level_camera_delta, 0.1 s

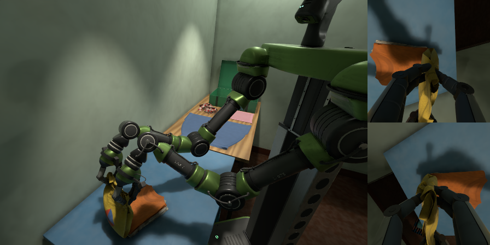R -296 554 522, -14 98 -15, 66 21 72, 4, tips 0 -12 144, 12 9 146, -12 10 146. L -201 554 432, -14 98 -15, -67 -20 -71, 0, tips 0 12 144, 12 -3 145, -12 -7 146. Base. Camera 742, 1 46 89, 100 -2 0

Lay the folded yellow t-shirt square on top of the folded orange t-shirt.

R514505514497501503496t500525486i500478489m500479490 L514505514496500503499t500475486i500519489m500520490 B500500500
